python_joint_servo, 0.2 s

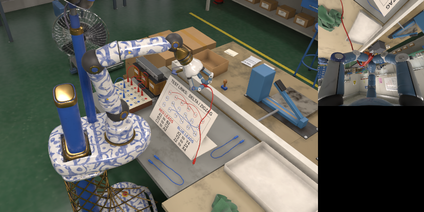R joints -24 -22 -31 105 -21 60 -27, 432 -152 522, 54 -21 -81, 80 44 42, 10, tips 0 -16 133, 9 8 131, -8 8 131. Torso joints 585. Base. Camera -105 -1148 1359, 24 72 -65, 95 -30 1
arm.servo_j([-0.415, -0.388, -0.546, 1.837, -0.372, 1.039, -0.466])
arm.gripper.move(0.010)
arm.move_thumb(0.000, -0.016, 0.133)
arm.move_index(0.009, 0.008, 0.131)
arm.move_middle(-0.008, 0.008, 0.131)
torso.move(0.585)
base.move(0.000, 0.000, 0.000)

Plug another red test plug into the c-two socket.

arm.servo_j([-0.415, -0.387, -0.545, 1.836, -0.372, 1.040, -0.465])
arm.gripper.move(0.000)
arm.move_thumb(0.000, -0.012, 0.131)
arm.move_index(0.009, 0.005, 0.130)
arm.move_middle(-0.009, 0.005, 0.130)
